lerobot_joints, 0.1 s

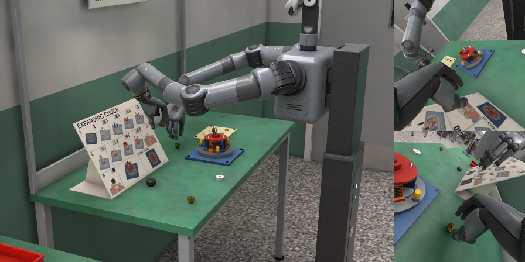R joints 80 36 -91 63 132 -50 -67, 635 -41 66, 0 0 -100, 0 100 0, 35, tips 17 21 124, 26 73 125, 6 72 125, -13 40 66. L joints 60 46 -44 73 106 -90 -75, 611 164 174, 0 -1 -100, 34 94 0, 29, tips 17 -24 124, 26 -69 125, 6 -69 125, -13 -40 66. Torso joints 696. Base. Camera -498 1934 813, 44 -84 -31, -89 -46 0
{"right_j1.pos": 79.9, "right_j2.pos": 35.8, "right_j3.pos": -90.7, "right_j4.pos": 63.2, "right_j5.pos": 132.1, "right_j6.pos": -49.7, "right_j7.pos": -66.9, "right_grip.pos": 36, "right_thumb_x.pos": 17.0, "right_thumb_y.pos": 21.2, "right_thumb_z.pos": 123.6, "right_index_x.pos": 25.9, "right_index_y.pos": 72.6, "right_index_z.pos": 124.8, "right_middle_x.pos": 5.6, "right_middle_y.pos": 72.4, "right_middle_z.pos": 124.8, "right_ring_x.pos": -13.1, "right_ring_y.pos": 40.2, "right_ring_z.pos": 66.5, "left_j1.pos": 60.0, "left_j2.pos": 46.2, "left_j3.pos": -44.0, "left_j4.pos": 73.1, "left_j5.pos": 106.3, "left_j6.pos": -90.4, "left_j7.pos": -75.3, "left_grip.pos": 30, "left_thumb_x.pos": 16.7, "left_thumb_y.pos": -24.2, "left_thumb_z.pos": 123.6, "left_index_x.pos": 25.5, "left_index_y.pos": -69.2, "left_index_z.pos": 124.5, "left_middle_x.pos": 5.6, "left_middle_y.pos": -69.5, "left_middle_z.pos": 124.9, "left_ring_x.pos": -13.1, "left_ring_y.pos": -40.4, "left_ring_z.pos": 66.4, "t1.pos": 696.2, "forward.pos": 0.0, "left.pos": 0.0, "turn_left.pos": 0.0}

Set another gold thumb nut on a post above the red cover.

{"right_j1.pos": 77.9, "right_j2.pos": 33.7, "right_j3.pos": -89.8, "right_j4.pos": 60.1, "right_j5.pos": 131.3, "right_j6.pos": -49.9, "right_j7.pos": -68.4, "right_grip.pos": 36, "right_thumb_x.pos": 17.0, "right_thumb_y.pos": 21.9, "right_thumb_z.pos": 123.3, "right_index_x.pos": 26.0, "right_index_y.pos": 72.5, "right_index_z.pos": 124.8, "right_middle_x.pos": 5.6, "right_middle_y.pos": 72.2, "right_middle_z.pos": 124.4, "right_ring_x.pos": -13.3, "right_ring_y.pos": 39.9, "right_ring_z.pos": 66.2, "left_j1.pos": 60.1, "left_j2.pos": 46.1, "left_j3.pos": -44.0, "left_j4.pos": 73.0, "left_j5.pos": 106.3, "left_j6.pos": -90.4, "left_j7.pos": -75.4, "left_grip.pos": 30, "left_thumb_x.pos": 16.2, "left_thumb_y.pos": -24.2, "left_thumb_z.pos": 123.5, "left_index_x.pos": 25.6, "left_index_y.pos": -69.3, "left_index_z.pos": 124.6, "left_middle_x.pos": 5.6, "left_middle_y.pos": -69.4, "left_middle_z.pos": 125.0, "left_ring_x.pos": -13.3, "left_ring_y.pos": -40.4, "left_ring_z.pos": 66.1, "t1.pos": 696.2, "forward.pos": -0.1, "left.pos": 0.0, "turn_left.pos": 0.0}
